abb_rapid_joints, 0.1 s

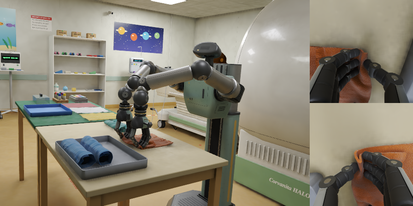R joints 111 -4 -128 61 -65 37 -24, 637 -14 824, 0 0 -100, -100 0 0, 7, tips 0 -14 145, 23 11 147, 0 11 147, -23 11 147. L joints 114 15 -128 74 -66 30 -33, 633 158 824, -1 1 -100, 100 0 -1, 7, tips 0 13 145, 23 -12 146, 0 -12 147, -23 -11 147. Torso joints 574. Base. Camera 1292 1311 1233, -53 -83 -15, -84 53 5
T_ROB_R: MoveAbsJ [111.3,-3.7,-127.6,60.7,-64.9,37.1,-24.4], vmax, fine, tool0;
T_ROB_R: g_MoveTo 6.9;
T_ROB_R: Set_thumb [0.0,-13.8,144.9];
T_ROB_R: Set_index [23.0,10.9,146.8];
T_ROB_R: Set_middle [0.0,10.8,147.3];
T_ROB_R: Set_ring [-23.0,11.1,146.7];
T_ROB_L: MoveAbsJ [114.0,15.4,-128.1,74.5,-66.2,30.3,-32.6], vmax, fine, tool0;
T_ROB_L: g_MoveTo 7.0;
T_ROB_L: Set_thumb [0.0,13.1,145.0];
T_ROB_L: Set_index [23.0,-12.0,146.2];
T_ROB_L: Set_middle [0.0,-11.6,147.1];
T_ROB_L: Set_ring [-23.0,-10.9,146.8];
Set_torso [573.8];
Set_base [0.0,0.0,0.0];

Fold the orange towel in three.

T_ROB_R: MoveAbsJ [111.7,-2.1,-126.1,64.2,-64.2,33.5,-22.5], vmax, fine, tool0;
T_ROB_R: g_MoveTo 0.0;
T_ROB_R: Set_thumb [0.0,-9.7,144.9];
T_ROB_R: Set_index [23.0,5.9,146.8];
T_ROB_R: Set_middle [0.0,4.2,146.2];
T_ROB_R: Set_ring [-23.0,6.1,146.7];
T_ROB_L: MoveAbsJ [114.3,17.1,-127.2,77.5,-65.1,27.4,-30.8], vmax, fine, tool0;
T_ROB_L: g_MoveTo 0.0;
T_ROB_L: Set_thumb [0.0,8.2,145.0];
T_ROB_L: Set_index [23.0,-7.5,146.8];
T_ROB_L: Set_middle [0.0,-5.7,146.6];
T_ROB_L: Set_ring [-23.0,-4.9,146.8];
Set_base [-0.1,0.0,0.0];
